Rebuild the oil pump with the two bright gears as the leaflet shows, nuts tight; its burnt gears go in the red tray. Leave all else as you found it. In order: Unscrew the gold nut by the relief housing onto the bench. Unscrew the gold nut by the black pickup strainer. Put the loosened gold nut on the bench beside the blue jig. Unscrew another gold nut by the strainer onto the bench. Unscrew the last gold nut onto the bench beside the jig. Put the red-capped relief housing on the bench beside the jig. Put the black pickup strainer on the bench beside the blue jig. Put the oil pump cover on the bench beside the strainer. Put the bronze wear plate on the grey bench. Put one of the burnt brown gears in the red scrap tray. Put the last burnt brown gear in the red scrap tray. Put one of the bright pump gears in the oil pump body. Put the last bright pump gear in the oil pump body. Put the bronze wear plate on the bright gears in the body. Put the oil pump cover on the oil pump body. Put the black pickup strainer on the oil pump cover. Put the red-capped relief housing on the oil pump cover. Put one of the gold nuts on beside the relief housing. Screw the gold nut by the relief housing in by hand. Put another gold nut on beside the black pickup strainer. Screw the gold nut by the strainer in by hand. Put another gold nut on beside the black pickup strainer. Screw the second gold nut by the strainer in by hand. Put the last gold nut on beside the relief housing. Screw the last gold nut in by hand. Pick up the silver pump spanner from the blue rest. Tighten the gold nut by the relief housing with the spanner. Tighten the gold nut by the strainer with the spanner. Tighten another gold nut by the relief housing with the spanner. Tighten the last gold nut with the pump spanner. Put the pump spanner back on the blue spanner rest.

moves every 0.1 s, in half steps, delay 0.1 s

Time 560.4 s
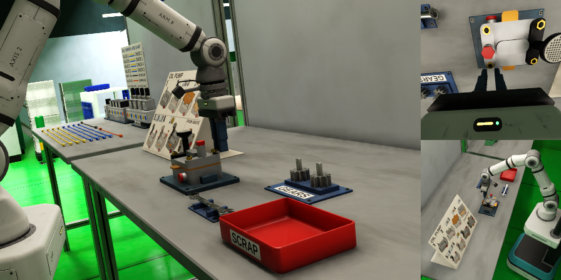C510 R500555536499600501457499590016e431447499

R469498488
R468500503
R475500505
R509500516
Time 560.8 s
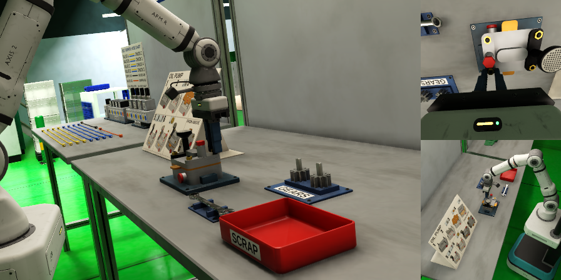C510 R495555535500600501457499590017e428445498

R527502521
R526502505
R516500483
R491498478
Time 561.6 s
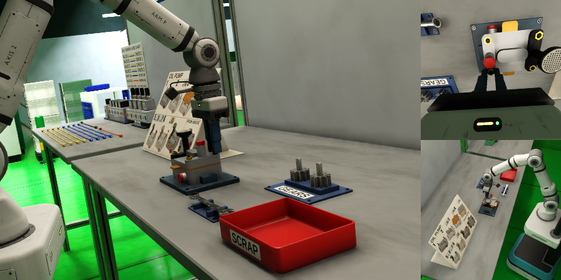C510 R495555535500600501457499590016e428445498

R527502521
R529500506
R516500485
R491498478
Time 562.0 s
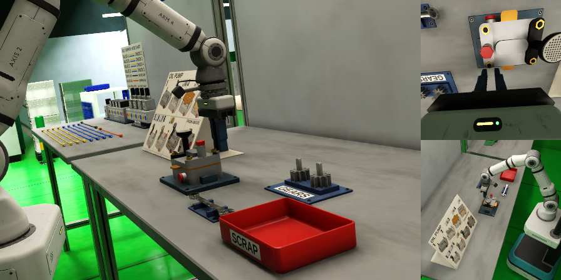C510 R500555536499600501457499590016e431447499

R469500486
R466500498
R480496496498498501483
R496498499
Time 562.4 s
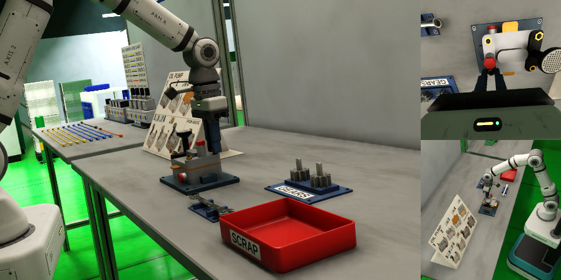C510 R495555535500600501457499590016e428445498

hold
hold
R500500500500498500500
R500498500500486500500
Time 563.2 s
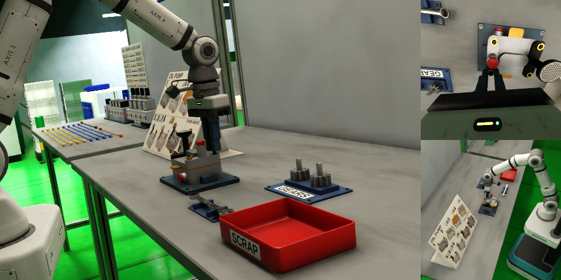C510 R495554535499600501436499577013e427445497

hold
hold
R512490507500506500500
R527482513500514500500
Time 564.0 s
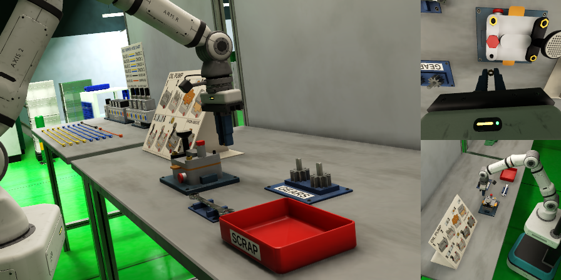C510 R505554540499600501450499586013e435450501

R524564512499514498500
R514574506499508498500
R505570503
R500556500
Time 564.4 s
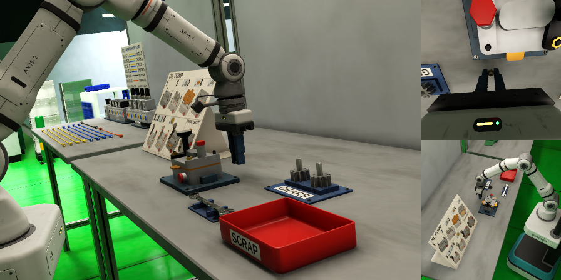C510 R509569542499600500456500590013e443457506

R498536501502500499500
R500518500
hold
R499502498500500500510
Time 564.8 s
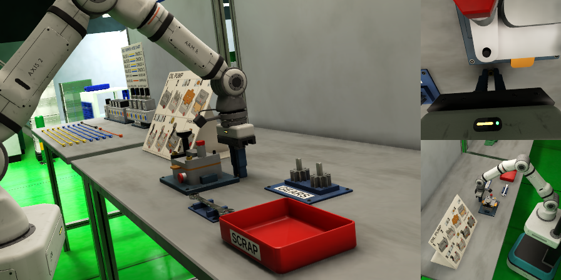C510 R509574542500600501456499590013e445459506

R499502498500500500509
hold
hold
hold
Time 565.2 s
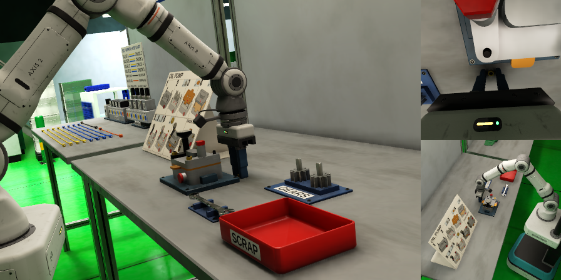C510 R509574542500600501456499590022e445459506

hold
R497482503498500501500
R490460507499500502495
R470440526497500505500
R450434542497502509500
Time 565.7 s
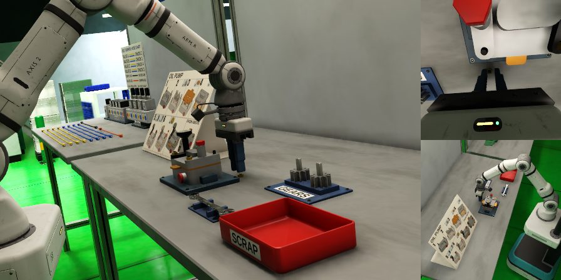C510 R506567544498600500456499590017e441456506

R439434554493502512500
R434440553493500512500
R441460547495500512500
R453482539497500509500
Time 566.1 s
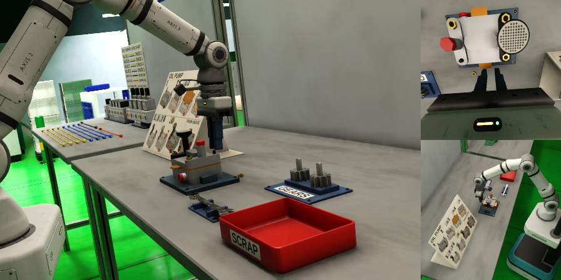C510 R493555555490599496457500590017e433452510

R475500522
R485508505497500505500
R468506484494500516500
R450500473489500526500
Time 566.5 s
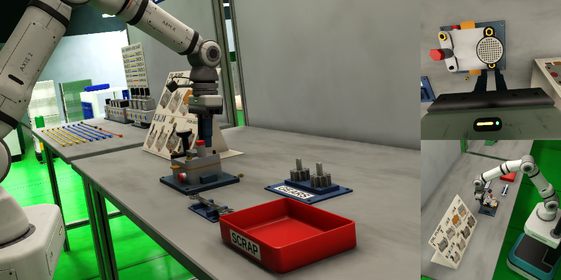C510 R488555557483598493457499590018e433453511

R457498473489500520500
hold
R498500492499500502500
hold
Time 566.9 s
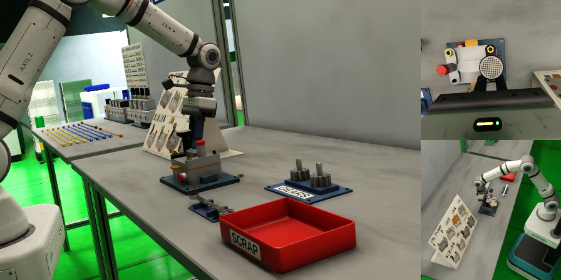C510 R482555554475596489457499590017e433453511

R502500499
R500500506
R500500515501500498500
R524502526506500486500
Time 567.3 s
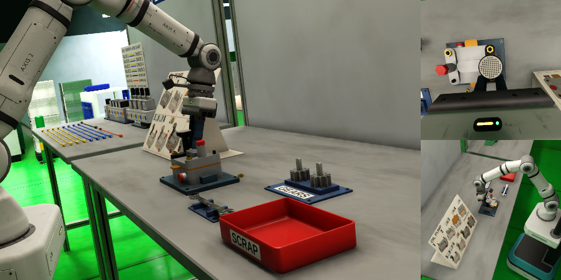C510 R482555555475596489457499590017e433453512

R549502531512500476500
R543502518511500480500
R518502499504500493500
R480498475495500510500
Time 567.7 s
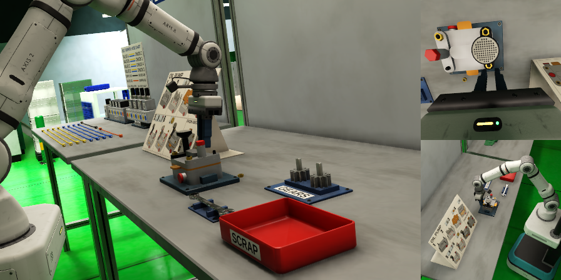C510 R489555558486599494457499590017e433453512

R451496469488500524500
R455496482489500520500
R482498501495500506500
R519500523505500488500
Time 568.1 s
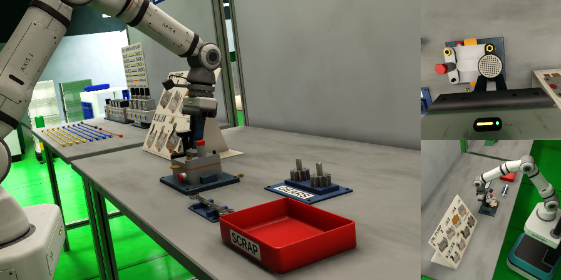C510 R482555555476596489457499590017e433453512

R549504531512500476500
R544502520511500480500
R518502499505500494500
R480498475495500512500
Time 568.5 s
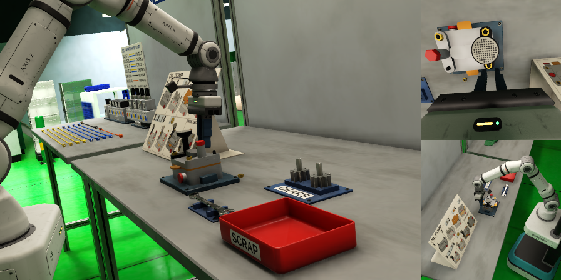C510 R489555558486599494457500590017e433453512

R451496469488500524500
R453496483489498520500
R482498501497500505500
R522500525507500488500
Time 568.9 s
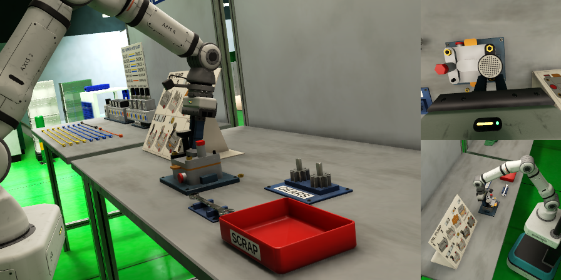C510 R482555555476596489457499590017e433453512

R549502531512500476500
R543500518509500481500
R518500499503500495500
R480500475495500512500
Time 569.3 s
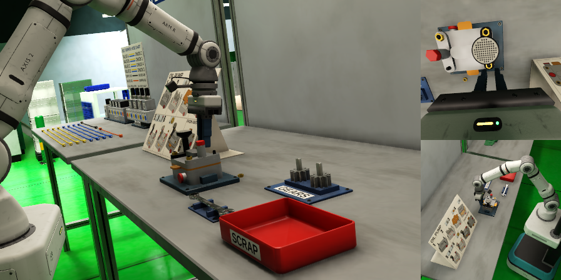C510 R489555558486599494457500590017e433453512

R451498469490500524500
R453498483491498519500
R482498501
R522500525505500488500
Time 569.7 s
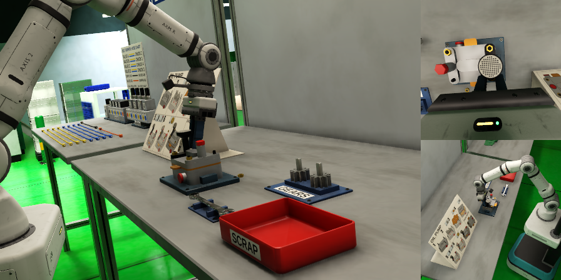C510 R482555555475596489456499590017e433453512

R549502531512500476500
R543500518511500480500
R518500499505500494500
R478500475495500512500
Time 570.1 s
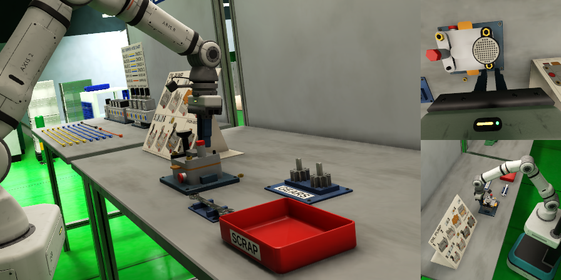C510 R489555558486599494456499590017e433453512

R451498469488500522500
R453496483489500520500
R482496501495500506500
R521500523505500488500
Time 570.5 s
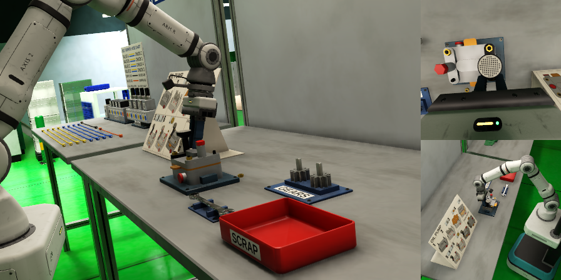C510 R482555555475596489457499590017e433453512

R549502531512500476500
R543502518511500480500
R518500499505500494500
R481500477495500512500
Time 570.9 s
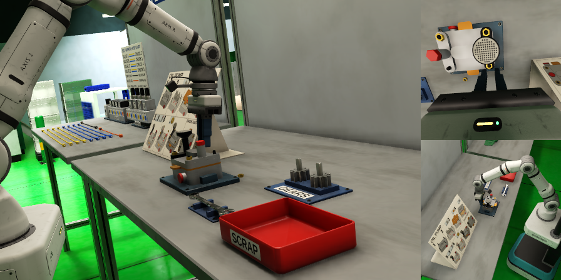C510 R489555558486599494457499590017e433453512

R451498469488500524500
R453498483489500520500
R482498501497500505500
R522500525505500488500
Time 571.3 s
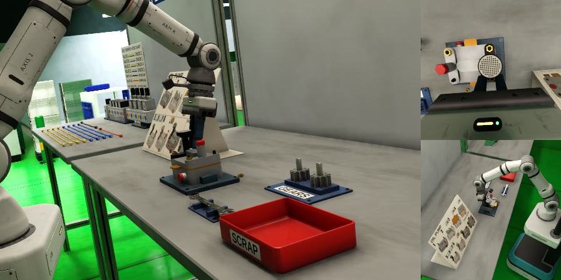C510 R482555555476596489457499590017e433453512

R549502531511500474500
R546500514515498466500
R524496489518498468500
R494494481513500480500
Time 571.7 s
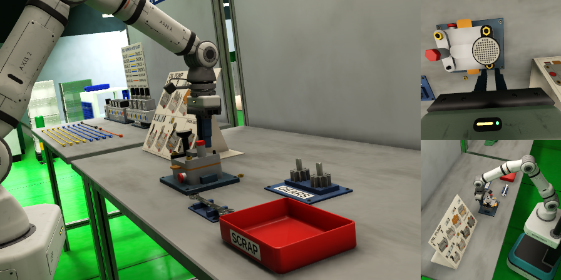C510 R490555557496600499456499590017e429450509

R472498490
R468502503
R479500506498500501500
R510498518
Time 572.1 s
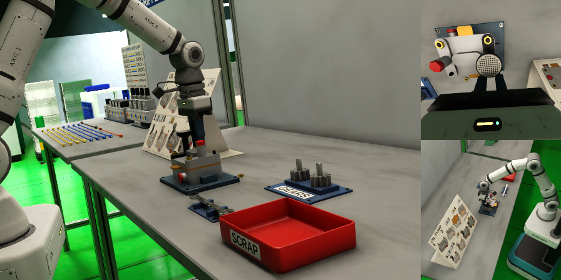C510 R485554557500600501457499590017e425447507

R529502521
R529502506
R516502483
R491498476
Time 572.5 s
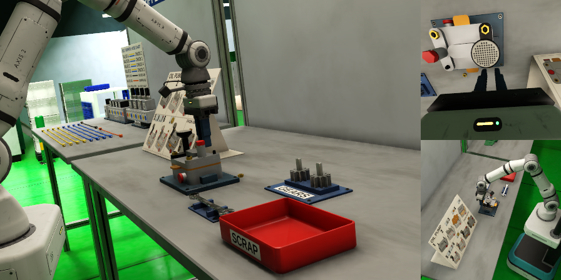C510 R490555557499600500457499590017e428449508

R469498488
R466500504
R478498504
R511500517
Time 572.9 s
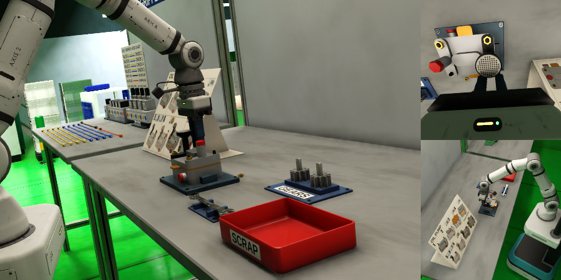C510 R485554557500600501457499590017e425447507

R529504521
R528500504
R515500481
R491498478
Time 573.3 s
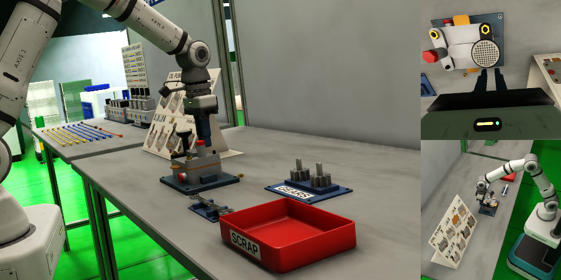C510 R490555557499600501457499590017e428449508

R469498488
R466498500
R478496496
R494498502
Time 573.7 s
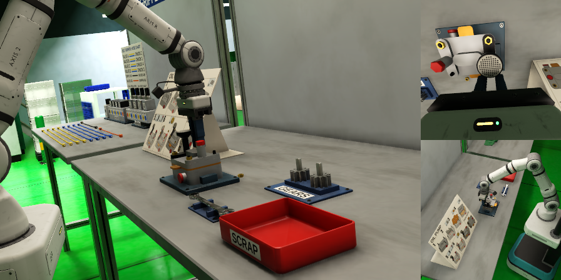C510 R485554556500600501457499590017e425446507

hold
hold
R500500500500500500483
hold
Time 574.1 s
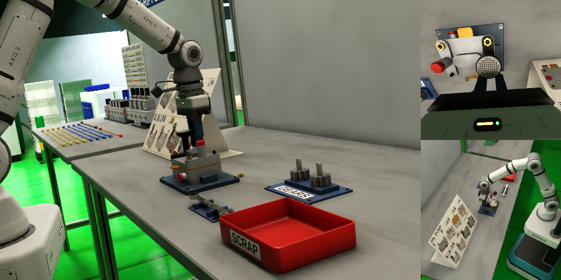C510 R485554556499600501457499590013e425446507

R500500500
hold
R500500500500496500500
R500498500500484500500
R500496500500472500500
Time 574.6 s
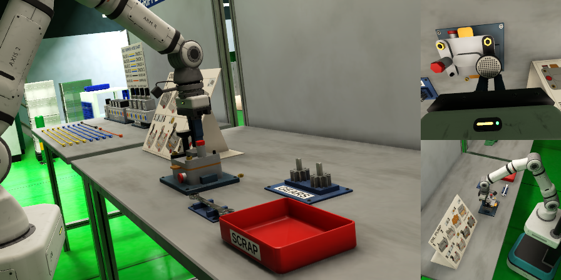C510 R485554556499600501454499589012e425446507

R500494500500464500500
R500494500500464500500
R500496500500478500500
hold
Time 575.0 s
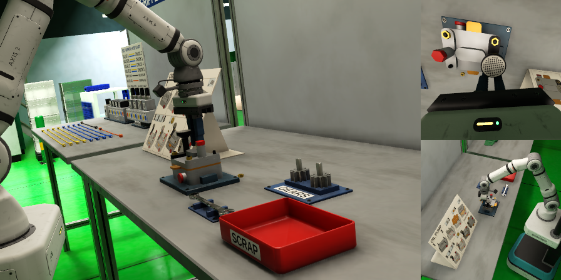C510 R485553556499600501434499575012e424446506

hold
R502486501
R510476505500504500500
R531492514500510500500
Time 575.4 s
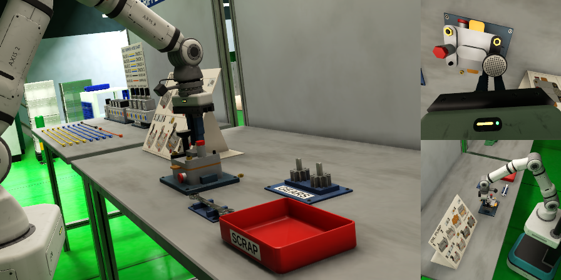C510 R485552556499600501434499575012e424446506

R553520524500518500500
R568546534500524500500
R573558537500524500500
R568566534500522500500
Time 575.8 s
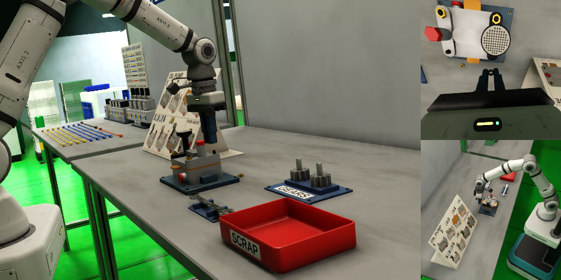C510 R497557562499600500445499584012e436456514

R561568530501520498500
R539562518501514498500
R515552508
R502534501
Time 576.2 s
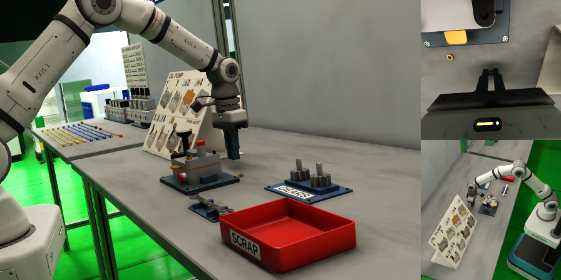C510 R508570567499600500455499590012e445466519

R500518500
hold
R500504500500502500510
R500504500500502500509
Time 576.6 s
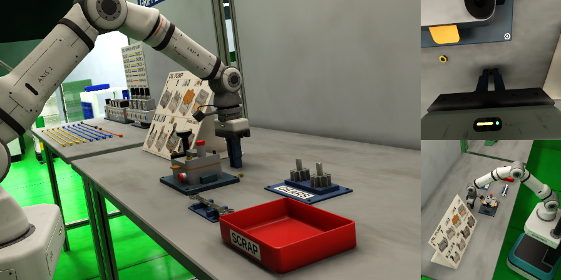C510 R508573568500600501456499590012e445467520

R500504500500500500500
R499502498
hold
hold
R499480498
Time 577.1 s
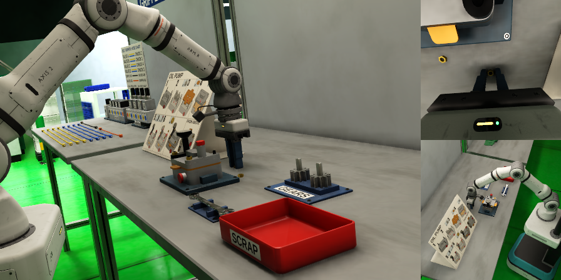C510 R508574568500600501456499590021e445467520

R499454498
R498424499
R495406497
R483406492499500498500
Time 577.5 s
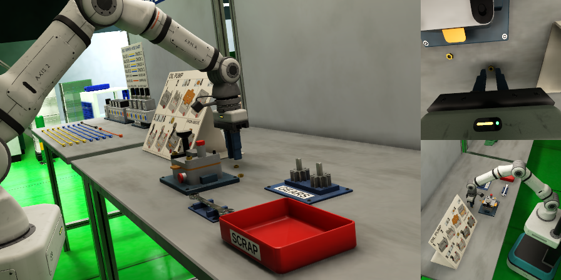C510 R507562567500600501456499590021e441461517

R469418486501500498496
R449434477501500498500
R435446471503500495500
R419458466502500493500
